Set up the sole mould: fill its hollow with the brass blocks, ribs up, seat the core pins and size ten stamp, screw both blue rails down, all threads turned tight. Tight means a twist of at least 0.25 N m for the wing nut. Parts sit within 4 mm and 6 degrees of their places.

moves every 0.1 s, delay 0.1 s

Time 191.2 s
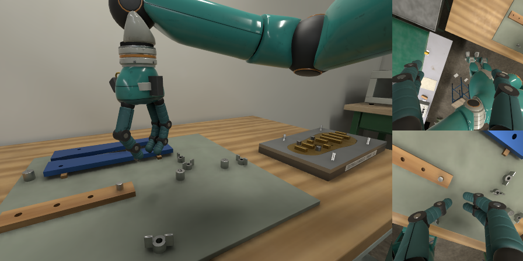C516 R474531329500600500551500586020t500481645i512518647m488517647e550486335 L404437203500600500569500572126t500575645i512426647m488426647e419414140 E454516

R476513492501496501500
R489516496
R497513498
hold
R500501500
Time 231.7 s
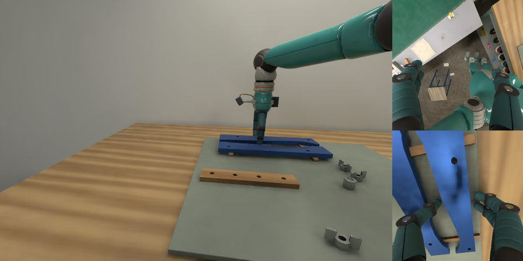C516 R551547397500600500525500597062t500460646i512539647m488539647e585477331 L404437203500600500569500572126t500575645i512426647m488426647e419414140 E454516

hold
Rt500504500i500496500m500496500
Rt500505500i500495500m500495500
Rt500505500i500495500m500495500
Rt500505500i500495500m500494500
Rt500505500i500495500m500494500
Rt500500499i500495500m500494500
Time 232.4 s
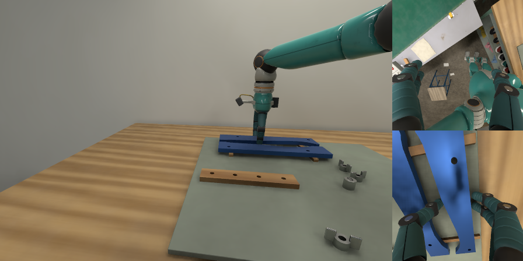C516 R551547396500600500525500597052t500465646i512534647m488534647e585477331 L404437203500600500569500572126t500575645i512426647m488426647e419414140 E454516

Rt500499500i500495500m500499500
Ri500495500m500500499
Rt500501500i500499500m500498499
Rt500512498i500493498m500490498
Rt500523494i500485496m500482496
Rt500528490i500479493m500477493
R500499500t500527491
R500495500t500527491i500478493m500476493
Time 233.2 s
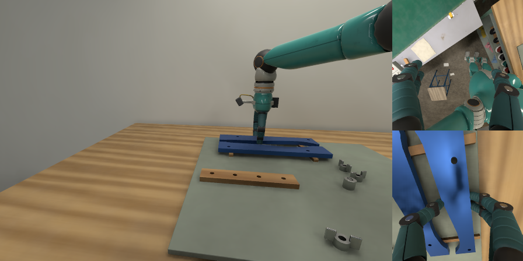C516 R551547396500600500525500597045t500467645i512528647m488531647e585477331 L404437203500600500569500572126t500575645i512426647m488426647e419414140 E454516

R500489500
R500478500
R500469500
R499464500
R499465500
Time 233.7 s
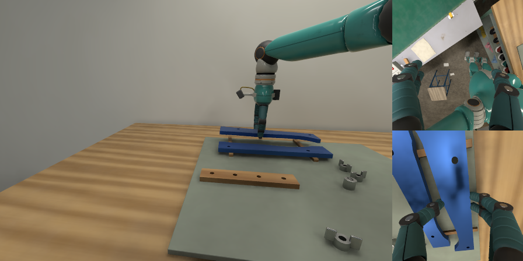C516 R551539396500600500525500597045t500467645i512528646m488530647e586474330 L404436203500600500569500572126t500575645i512426647m488426647e419414140 E454516

R500474500
R501484500
R500492500
hold
R500499499
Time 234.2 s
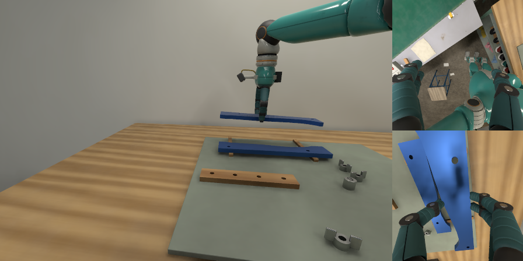C516 R551528397500600500525500597045t500467645i512528646m488530647e586469330 L404436203500600500569500572126t500575645i512426647m488426647e419414140 E454516

hold
B500500499
B500500491
B500500477
B499500460
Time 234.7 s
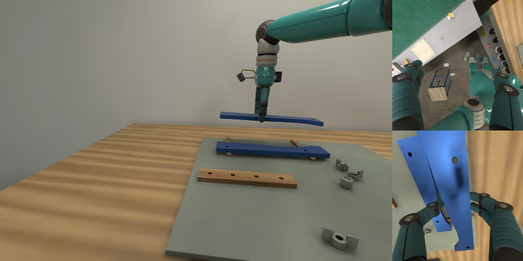C516 R551528397500600500525500597045t500467645i512528646m488530647e585470331 L404436203500600500569500572126t500575645i512426647m488426647e419414139 E454516

B499499447
B499499437
B498500431
B498500430
B499500435
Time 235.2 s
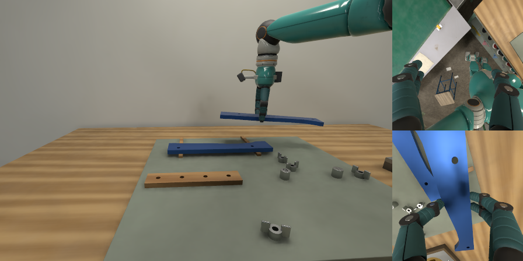C516 R551528396500600500525500597045t500467645i512528646m488530647e586469330 L404436203500600500569500572126t500575645i512426647m488426647e419414140 E454516

B499499443
B499499454
B499500468
B500500485
hold
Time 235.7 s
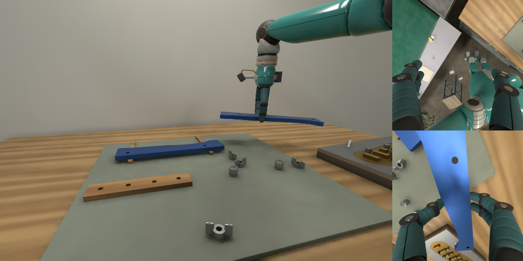C516 R551528397500600500525500597045t500467645i512528646m488530647e586469330 L404436203500600500569500572126t500575645i512426647m488426647e418414140 E454516

hold
hold
hold
hold
hold
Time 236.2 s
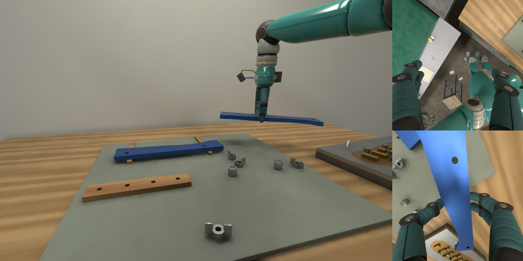C516 R551528396500600500525500597045t500467645i512528646m488530647e586470330 L404436203500600500569500572126t500575645i512426647m488426647e419414140 E454516

hold
R506499498500499500500
R515499496500497500500
R528498494500495500500
R539498491500493500500
R547499489500492500500
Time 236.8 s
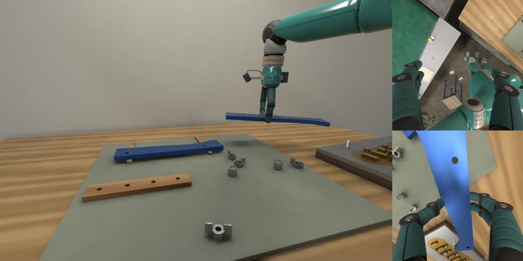C516 R557528395500600500521500598045t500467645i512528646m488530647e591467328 L404436203500600500569500572126t500575645i512426647m488426647e419414140 E454516

R550499488500491500500
R551499488500490499500
R551499488500490499500
R551499488500491500500
R551498489500491500500
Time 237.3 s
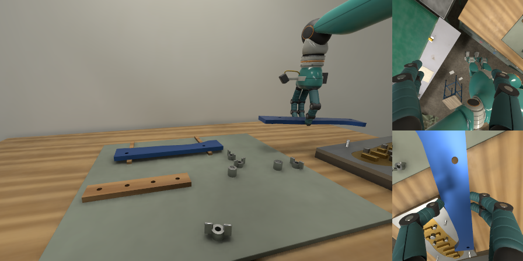C516 R583529389500600500504500600045t500467645i512528646m488530647e602454319 L404436203500600500569500572126t500575645i512426647m488426647e419414140 E454516

R552498489500491499500
R552499488500490499500
R550499488500490499500
R548499489500491499500
R540500490500493499500
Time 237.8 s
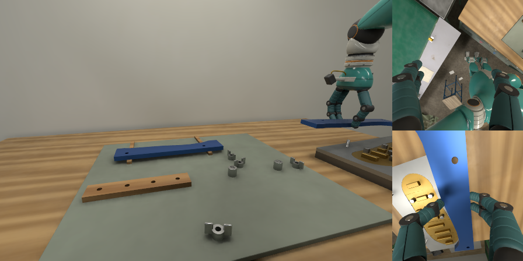C516 R611530383500600500487500599045t500467645i512528646m488530647e604444314 L404437203500600500569500572126t500575645i512426647m488426647e419414140 E454516

R530502492500494499500
R518506495m500477494
R509510498
R503507499
R500502499500499500500
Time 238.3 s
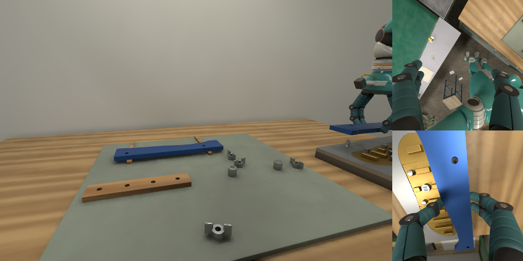C516 R625533380500600500479500598045t500467645i512528646m488530647e605446314 L404437203500600500569500572126t500575645i512426647m488426647e419414140 E454516

hold
hold
hold
R500498500
hold
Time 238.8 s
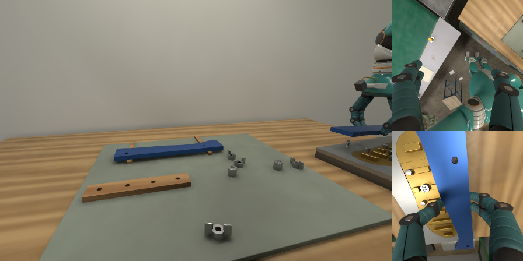C516 R625534380500600500478500598045t500467645i512528646m488530647e605446314 L404436203500600500569500572126t500575645i512426647m488426647e419414140 E454516

hold
R499503500500500498500
R498509501501499496500
R497511501501499496500
R498509500501499497500
R499507500501499498500
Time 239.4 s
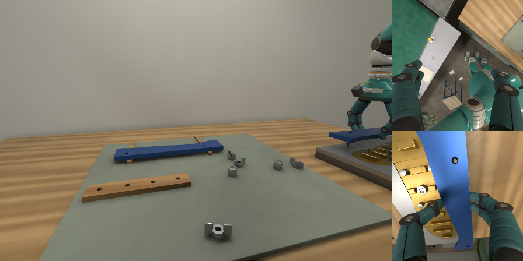C516 R625538380504600501477500597045t500467645i512528646m488530647e605447314 L404436203500600500569500572126t500575645i512426647m488426647e419414140 E454516

R500505500
R500504500
R500503499
R500501500
R500499500
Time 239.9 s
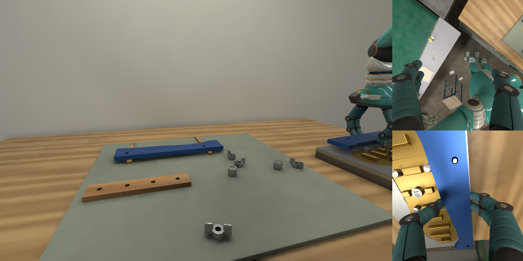C516 R625541380505600502476499597045t500467645i512528646m488530647e605449314 L404436203500600500569500572126t500575645i512426647m488426647e419414140 E454516

hold
hold
hold
R500501499
R499503499500500499500
R499505499
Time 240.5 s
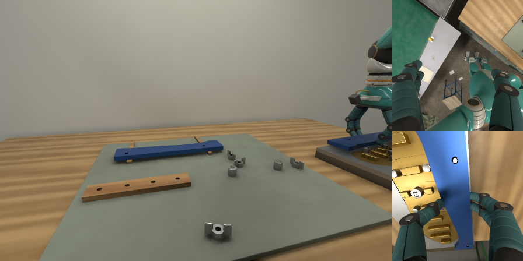C516 R625542380506600502476499597045t500467645i512528646m488530647e605449315 L404436203500600500569500572126t500575645i512426647m488426647e419414140 E454516

R499504500501500499500
hold
hold
R500499499
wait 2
R500500500t500514497i500489498m500488498
Rt500499500i500499500m500499500
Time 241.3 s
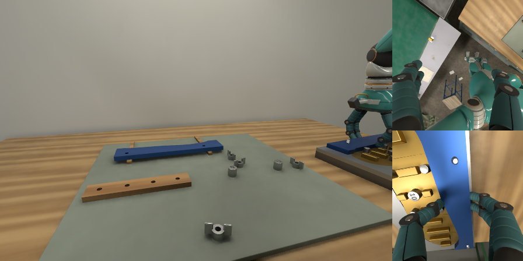C516 R625544380506600503476499597045t500467645i512528646m488530647e605449315 L404436203500600500569500572126t500575645i512426647m488426647e419414140 E454516

Rt500499500i500501500m500501500
Rt500498500i500503500m500503500
Rt500498500i500504500m500504500
Rt500498500
hold
Rt500501500i500503500m500502499
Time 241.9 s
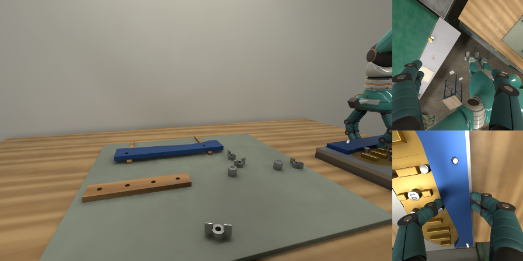C516 R625544380507600503476499597054t500463645i512532646m488535647e605450315 L404437203500600500569500572126t500575645i512426647m488426647e419414140 E454516

R500496500t500501500i500503500
R500489500
R498480499500499500500
R494472499499497500500
R486472499499491500500m500499500
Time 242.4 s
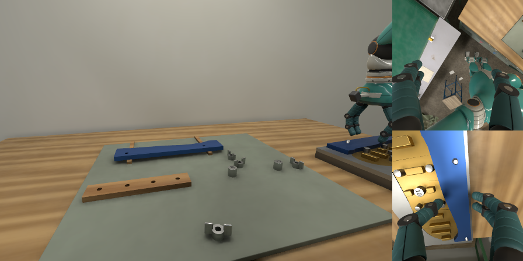C516 R624538380507600503475499597055t500463645i512535646m488536647e605446314 L404437203500600500569500572126t500575645i512426647m488426647e419414140 E454516

R474481499499484500500
R461491499498476500500
R449498499497469500500
R440500498497464500500
R435500497497461500500
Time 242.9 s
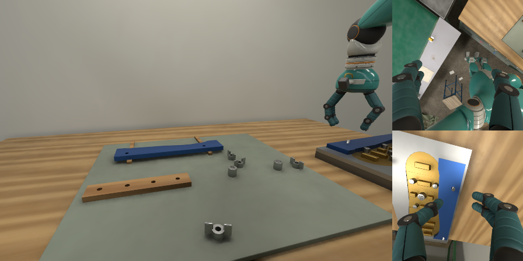C516 R601531379506600502433502574055t500464645i512535646m488535647e602438311 L404437203500600500569500572126t500575645i512426647m488426647e419414140 E454516

R433500498497459500500
R432501498497459501500
R432501498497459501500
R432501498497459500500
R432501498497459500500
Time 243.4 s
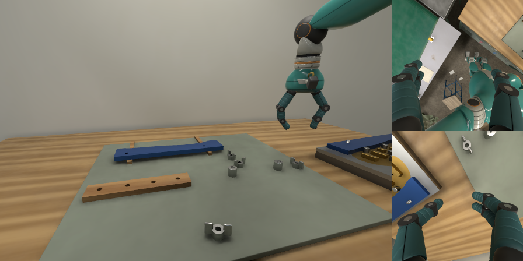C516 R568531378504600501401504513055t500464645i512535646m488535647e603445315 L404437203500600500569500572126t500575645i512426647m488426647e419414140 E454516

R432501497498459501500e483549523
R432501497498459501500e472543525
R432501498498459501500
R432501498499459501500
R432502497499459500500
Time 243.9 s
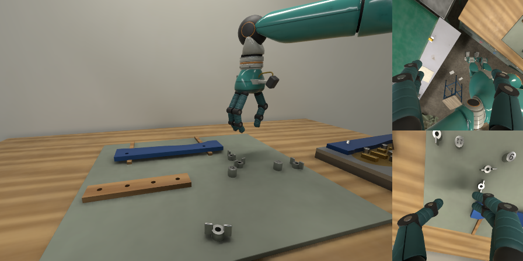C516 R532531376502600500420502440055t500464645i512535646m488535647e591470328 L404437203500600500569500572126t500575645i512426647m488426647e419414140 E454516

R432500497499459500500
R433500497499458501500
R436500497499460501500
R441501498500464501500
R450505498500469501500
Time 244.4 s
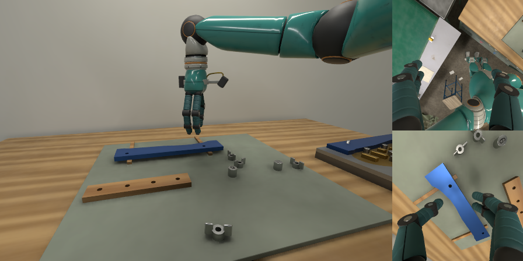C516 R493531374501600499489500401055t500464645i512535646m488535647e556482336 L404437203500600500569500572126t500575645i512426647m488426647e419414140 E454516

R461513499500476501500
R475519499500484501500
R488520500501492500500
R497514500
R500506500
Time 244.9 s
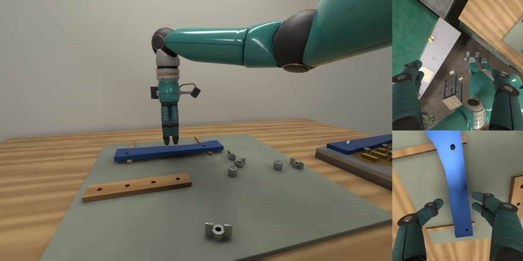C516 R481539374501600500515500401055t500464645i512535646m488535647e545485335 L404437203500600500569500572126t500575645i512426647m488426647e419414140 E454516

hold
R500500500
hold
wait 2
R501504500t500498500i500502500m500502500
R502508499
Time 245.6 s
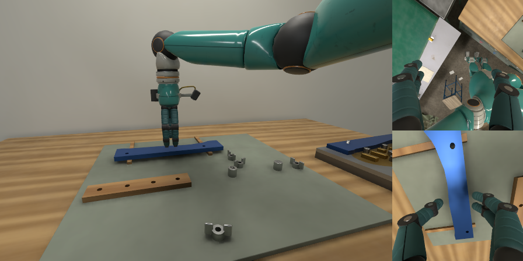C516 R482540374500600500515500401055t500463645i512535646m488536647e545486335 L404437203500600500569500572126t500575645i512426647m488426647e419414140 E454516

R503513499500499500500
R502515499
R501513499
R500510500
hold
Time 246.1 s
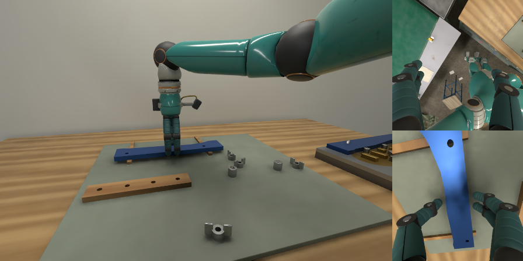C516 R482546373500600500516500401058t500462645i512537646m488537647e546488334 L404437203500600500569500572126t500575645i512426647m488426647e419414140 E454516

hold
R500500500
hold
Rt500504500i500496500m500496500
Rt500505500i500495500m500495500
Rt500505500i500495500m500495500
Rt500505500i500495500m500495500
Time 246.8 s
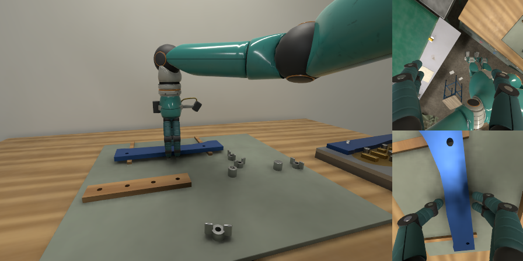C516 R482547373500600500516500401051t500465645i512533646m488534647e546489334 L404437203500600500569500572126t500575645i512426647m488426647e419414140 E454516

Rt500505500i500495500m500495500
Rt500505500i500495500m500495500
Rt500501500i500495500m500500499
Ri500500501m500499500
Rt500511497i500493498m500491498
Rt500521493i500485495m500483496
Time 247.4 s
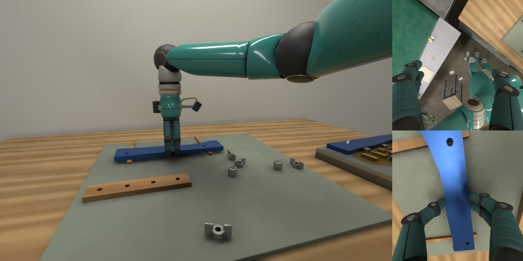C516 R482547373500600500516500401042t500470645i512528647m488530647e546489334 L404437203500600500569500572126t500575645i512426647m488426647e419414140 E454516

R500499500t500528490i500479493m500478494
R500492500
R500482500t500527490m500478494
R500467500
R500457500
R499461499
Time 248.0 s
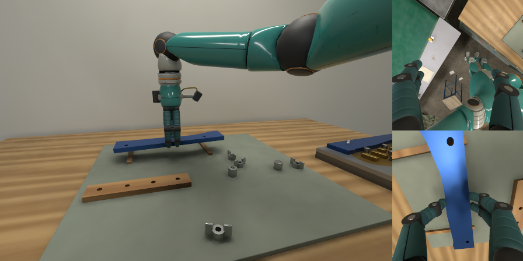C516 R483538373500600500516500401040t500472645i512527646m488529647e546486335 L404437203500600500569500572126t500575645i512426647m488426647e419414140 E454516

R500475500
R500489500
Re500495501
hold
hold
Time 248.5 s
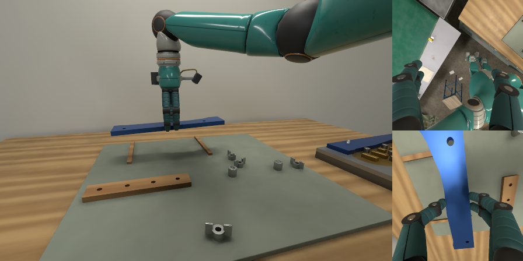C516 R482529373501600500516500401040t500471645i512527646m488529647e546481336 L404437203500600500569500572126t500575645i512426647m488426647e419414140 E454516

hold
B497497500
B493493500
B488488500
B483483500
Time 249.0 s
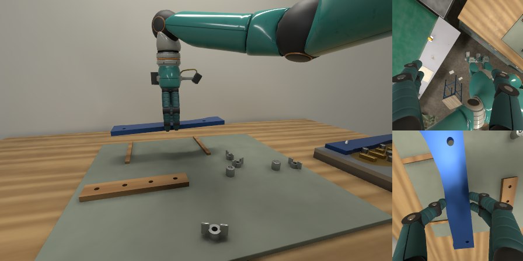C516 R482529373501600500516500401040t500471645i512527646m488529647e547480336 L404437203501600500569499572126t500575645i512426647m488426647e419414140 E454516

B478478500
B474474500
B470471500
B467468499
R501498499 B465466499
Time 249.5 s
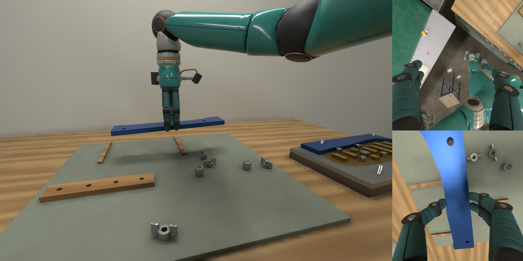C516 R482529373501600500516500401040t500471645i512527646m488529647e544480336 L404437203501600500569500572126t500575645i512426647m488426647e416414140 E454516

B464464500
B463463500
B462462500
B462463499
B464464499
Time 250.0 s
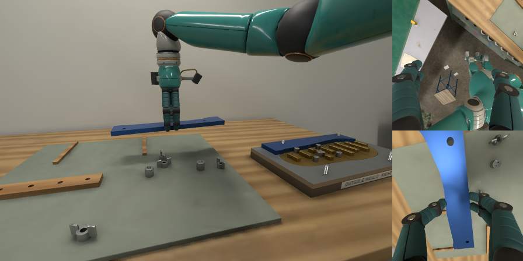C516 R482529373501600500516500401040t500471645i512527646m488529647e543480336 L404437203501600500569500572126t500575645i512426647m488426647e416414140 E454516

B466466500
B468469500
B471472500
B475475499
B480479500
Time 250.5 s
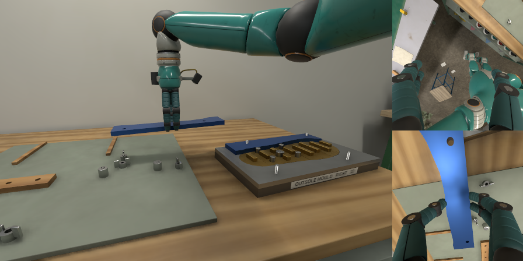C516 R482528373500600500516500401040t500472645i512527646m488529647e546480336 L404436203500600500569500572126t500575645i512426647m488426647e418414140 E454516

B484484500
B489489500
B494494500
hold
hold
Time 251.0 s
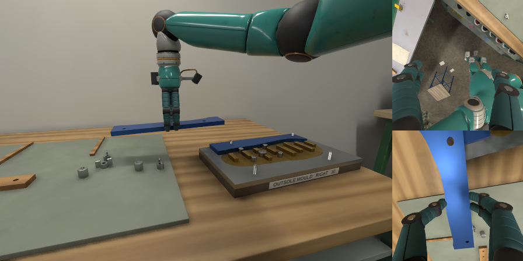C516 R482529373500600500516500401040t500471645i512527646m488529647e546480336 L404436203500600500569500572126t500575645i512426647m488426647e418414140 E454516

hold
hold
hold
hold
hold
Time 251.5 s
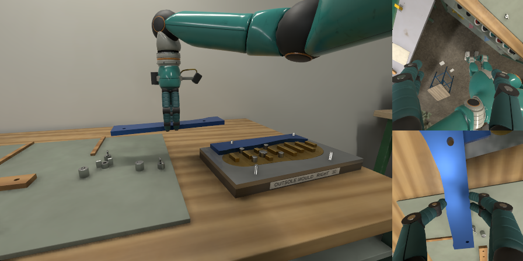C516 R482529373501600500516500401040t500471645i512527646m488529647e546480336 L404436203500600500569500572126t500575645i512426647m488426647e419414140 E454516

hold
R506498497
R515499495
R529499491500499500500
R539499486
R547500484500499500500
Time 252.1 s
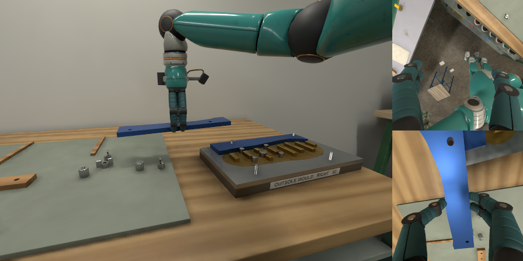C516 R489529371501600500516500401040t500472645i512527646m488529647e554481336 L404437203501600500569500572126t500575645i512426647m488426647e419414140 E454516

R550500483
R551499482499499500500
R551499482499498500500
R552500483
R552500484500499500500
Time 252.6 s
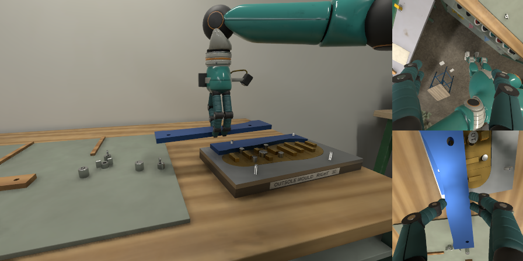C516 R515529362501600501519500402040t500472645i512527646m488529647e583475331 L404437203501600500569500572126t500575645i512426647m488426647e419414140 E454516

R551499483500499500500
R551499482499498500500
R550499483
R548499484500499500500e504430465
R541499487e498447471
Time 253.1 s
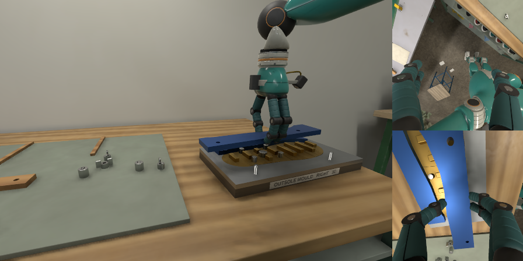C516 R543531353501600500521500402040t500472645i512527646m488529647e602447316 L404437203501600500569500572126t500575645i512426647m488426647e419414140 E454516

R532500490500499500500
R521506494500499500500
R510510497
R504506499
hold
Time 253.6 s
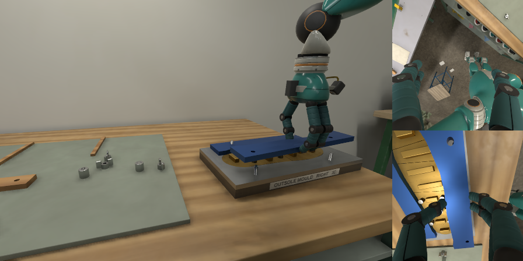C516 R557534348500600500522500403040t500472645i512527646m488529647e602431307 L404437203500600500569500572126t500575645i512426647m488426647e419414140 E454516

R500498500
hold
hold
hold
R501503499500500501500
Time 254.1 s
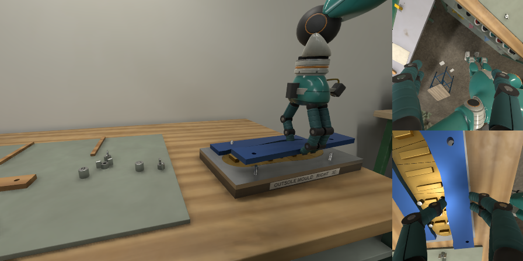C516 R558535348500600500522500403040t500472645i512527646m488529647e602432307 L404437203500600500569500572126t500575645i512426647m488426647e419414140 E454516

R503507498499500503500
R503509497499499503500
R502507498
R501506499
R500505500
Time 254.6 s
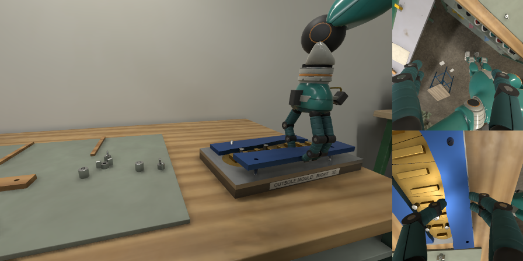C516 R559539347497600499523500403040t500472645i512527646m488529647e602432308 L404437203500600500569500572126t500575645i512426647m488426647e419414140 E454516

R499504500
R499503500500500501500
hold
hold
hold
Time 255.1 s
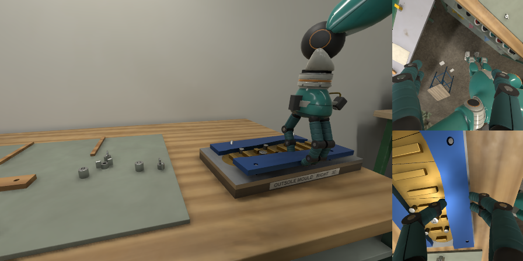C516 R559541348497600499523500403040t500471645i512527646m488529647e602434309 L404437203500600500569500572126t500575645i512426647m488426647e419414140 E454516

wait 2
R500501499
R500504499
R500506499
R499505500499501501500
R499503500
hold
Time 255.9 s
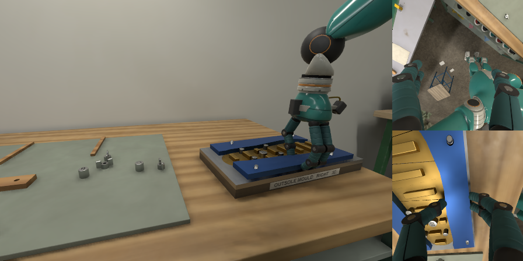C516 R559544347496600499523499403040t500471645i512527646m488529647e603436310 L404437203500600500569500572126t500575645i512426647m488426647e419414140 E454516

hold
hold
R500501500t500514496i500490497m500488497
Rt500499500i500499500m500499500
Rt500499500i500501500m500501500
Rt500498500i500503500m500503500
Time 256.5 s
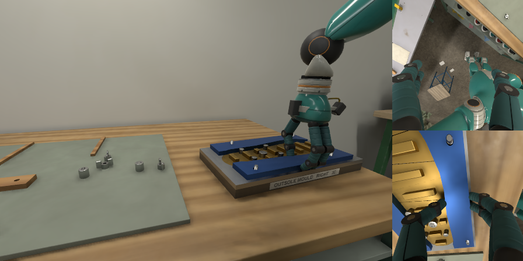C516 R559544348496600498522499403042t500469645i512527646m488530647e603436310 L404437203500600500569500572126t500575645i512426647m488426647e419414140 E454516

Rt500498500i500504500m500504500
Rt500498500
Rt500498500i500503501
Rt500498500
R500498500t500498500i500501500
